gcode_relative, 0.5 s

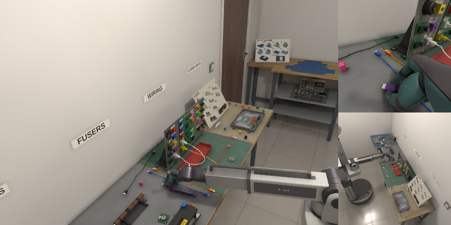R 864 -39 868, 51 20 -84, 38 -92 1, 2, tips 16 31 122, 16 63 122, 7 32 72, -8 29 66, -18 31 58. Base. Camera 373 1015 1964, 34 -81 -47, -93 -35 -6

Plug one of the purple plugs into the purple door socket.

G91 G1 X-0.4 Y0.1 Z-4.4 A2.2 B-5.2 C-1.2 S8.6
M100 (thumb) -1.5 -4.4 0.3
M100 (index) -1.0 3.3 0.1
M100 (middle) -1.0 2.4 9.0
M100 (ring) -0.1 0.0 6.0
M100 (little) -0.1 0.9 6.0
